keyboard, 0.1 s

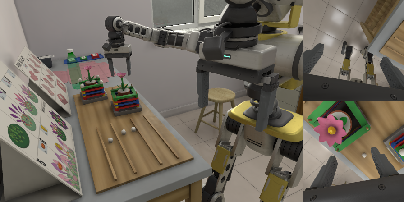R -160 308 952, -1 100 0, -99 0 12, 66. L 128 202 358, 0 100 0, -62 0 78, 110. Base. Camera 1355, -3 43 90, 100 7 0

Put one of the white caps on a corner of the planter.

R> a3 f19 w18
